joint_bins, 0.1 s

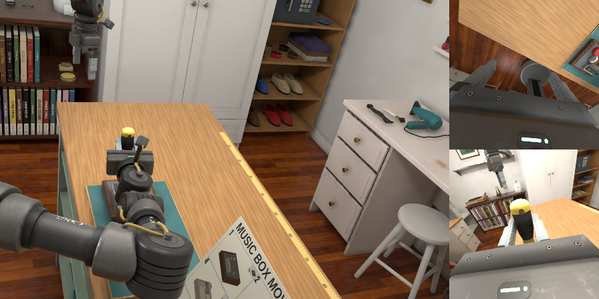R joints 90 51 -110 126 15 -6 -102, 512 -60 234, 38 93 -3, 93 -38 1, 33. L joints 139 28 -134 89 -74 42 140, 547 319 278, 0 0 -100, 0 -100 0, 110. Torso joints 698. Base. Camera -24 -1012 910, 59 63 -51, 79 -58 20

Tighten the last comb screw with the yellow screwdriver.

129 125 129 117 125 150 132 0 128 128 128 128 128 128 128 255 128 128 128 128
